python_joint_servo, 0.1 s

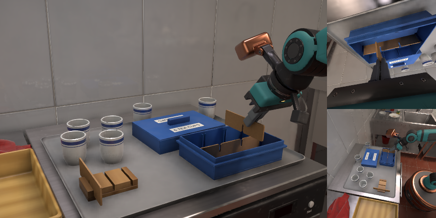R joints -12 -8 114 7 37 -12, 680 147 953, 58 20 -79, -33 94 0, 2. Camera -2 487 1211, 94 -18 -30, -18 -98 2
arm.servo_j([-0.206, -0.146, 1.987, 0.128, 0.649, -0.204])
arm.gripper.move(0.002)

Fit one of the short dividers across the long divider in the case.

arm.servo_j([-0.206, -0.146, 1.991, 0.129, 0.646, -0.205])
arm.gripper.move(0.000)
